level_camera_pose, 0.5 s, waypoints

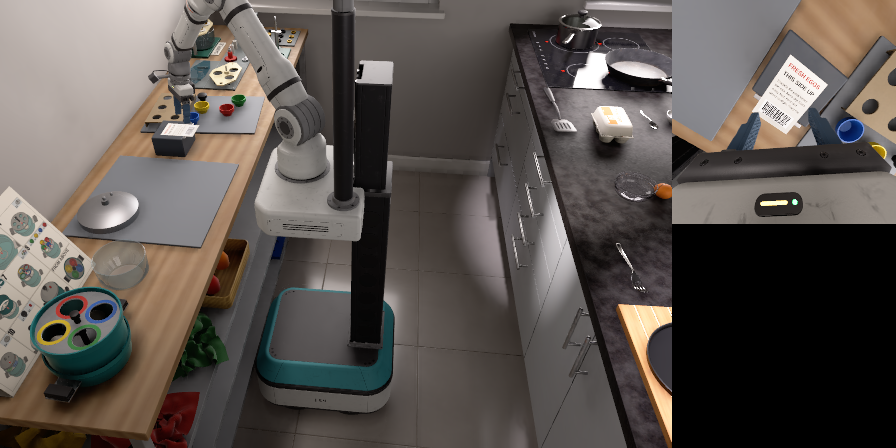R -538 975 1695, -10 99 -9, -56 2 83, 66. Base. Camera 1106, -1 66 75, 100 1 0
R365744674490599491444502583066 B500500500

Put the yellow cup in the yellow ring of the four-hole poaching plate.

R368754724488599489439501579066
